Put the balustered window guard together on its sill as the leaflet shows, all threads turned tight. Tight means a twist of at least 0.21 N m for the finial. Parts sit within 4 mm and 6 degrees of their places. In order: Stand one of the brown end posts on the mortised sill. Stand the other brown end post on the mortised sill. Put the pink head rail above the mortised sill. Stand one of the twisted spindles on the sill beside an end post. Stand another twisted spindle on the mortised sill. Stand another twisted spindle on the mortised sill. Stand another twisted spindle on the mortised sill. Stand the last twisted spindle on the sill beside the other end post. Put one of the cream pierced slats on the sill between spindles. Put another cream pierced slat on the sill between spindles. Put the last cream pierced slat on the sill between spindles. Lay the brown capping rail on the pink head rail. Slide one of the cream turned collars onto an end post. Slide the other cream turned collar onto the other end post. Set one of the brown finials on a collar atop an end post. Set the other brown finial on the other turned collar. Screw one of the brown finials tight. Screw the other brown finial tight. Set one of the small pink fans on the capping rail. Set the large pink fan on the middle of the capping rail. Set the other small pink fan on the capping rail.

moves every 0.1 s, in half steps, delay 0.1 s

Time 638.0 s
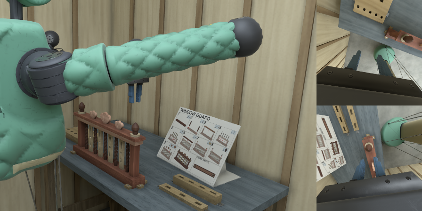C512 R481571584500600500426500433026e561498488 L362568685500600500575500434047e246550653

done
